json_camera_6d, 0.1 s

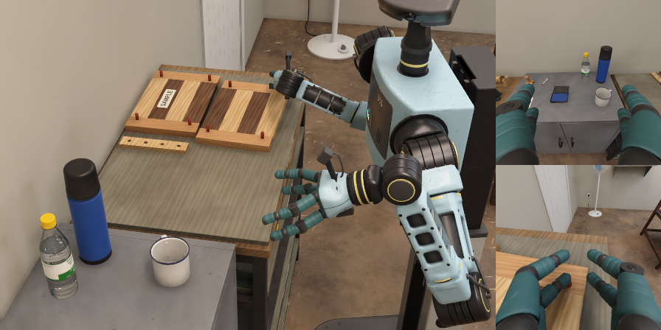R 120 -272 2251, 0 -17 98, 100 1 0, 22, tips 19 -19 131, 19 19 131, -19 19 131, -19 -18 130. L 56 69 1261, -91 20 36, 19 -56 80, 112, tips 19 66 131, 19 -66 131, -19 -66 131, -19 66 131. Base. Camera 1222, -1 -80 -60
{"right": {"position": [0.120, -0.272, 2.251], "rotation": [0.015, -0.985, -0.174, 1.000, 0.015, 0.000], "gripper": 0.022, "thumb": [0.019, -0.019, 0.131], "index": [0.019, 0.019, 0.131], "middle": [-0.019, 0.019, 0.131], "ring": [-0.019, -0.018, 0.130]}, "left": {"position": [0.056, 0.069, 1.261], "rotation": [-0.370, -0.799, -0.474, 0.194, -0.565, 0.802], "gripper": 0.112, "thumb": [0.019, 0.066, 0.131], "index": [0.019, -0.066, 0.131], "middle": [-0.019, -0.066, 0.131], "ring": [-0.019, 0.066, 0.131]}, "base": [0.000, 0.000, 0.000]}

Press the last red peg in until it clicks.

{"right": {"position": [0.120, -0.267, 2.256], "rotation": [-0.001, -0.987, -0.160, 1.000, 0.000, -0.011], "gripper": 0.022, "thumb": [0.019, -0.019, 0.131], "index": [0.019, 0.019, 0.131], "middle": [-0.019, 0.019, 0.131], "ring": [-0.019, -0.020, 0.131]}, "left": {"position": [0.055, 0.068, 1.262], "rotation": [-0.372, -0.800, -0.471, 0.194, -0.563, 0.803], "gripper": 0.112, "thumb": [0.019, 0.066, 0.131], "index": [0.019, -0.066, 0.131], "middle": [-0.019, -0.066, 0.131], "ring": [-0.019, 0.066, 0.131]}, "base": [0.000, 0.000, 0.000]}
